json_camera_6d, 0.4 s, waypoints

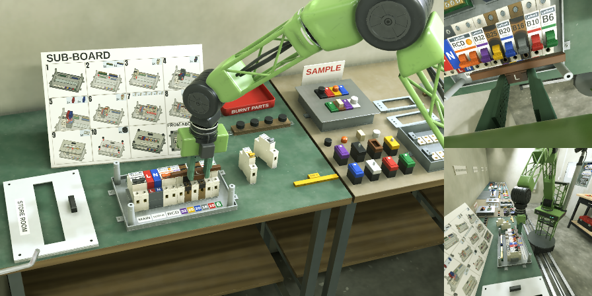R -58 71 1654, -11 79 60, 94 -11 32, 29. Base. Camera 1165, 5 -79 -61
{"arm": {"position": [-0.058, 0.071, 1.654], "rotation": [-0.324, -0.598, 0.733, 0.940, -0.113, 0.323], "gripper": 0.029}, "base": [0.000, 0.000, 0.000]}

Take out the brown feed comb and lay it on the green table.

{"arm": {"position": [0.014, 0.042, 1.645], "rotation": [-0.332, -0.597, 0.730, 0.938, -0.125, 0.325], "gripper": 0.014}, "base": [0.000, 0.000, 0.000]}
